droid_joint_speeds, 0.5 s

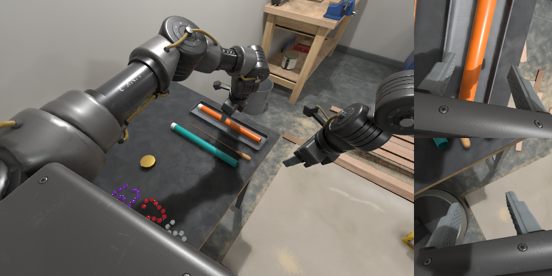R joints 90 20 -90 107 -71 -9 -72, 519 -37 170, 18 31 -93, 92 -39 5, 60. L joints 92 8 -124 57 -67 0 43, 687 241 77, 21 27 -94, 97 -18 17, 70. Torso joints 791. Base. Head 29 51. Camera 117 37 642, 56 30 -77, 48 -88 0

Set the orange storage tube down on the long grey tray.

[0.01, 0.00, 0.00, 0.00, -0.01, 0.01, 0.01, 0.46, 0.18, 0.03, 0.07, 0.18, -0.15, 0.04, 0.08, 0.36, -0.005, 0.000, 0.000, 0.000, 0.00, 0.00]
